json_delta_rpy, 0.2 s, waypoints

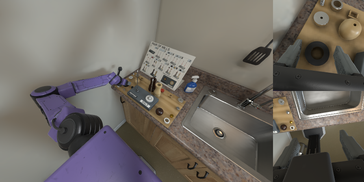R 553 -199 487, 0 0 -100, 0 -100 0, 94. L 498 518 44, 67 16 -72, 23 -97 0, 73. Base. Head 41 49. Camera 109 52 604, 50 43 -75, 66 -75 0

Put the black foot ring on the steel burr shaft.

{"right": {"position": {"x": 0.0, "y": -0.2, "z": -0.1}}, "left": {"position": {"x": -0.5, "y": -0.4, "z": -11.7}}}
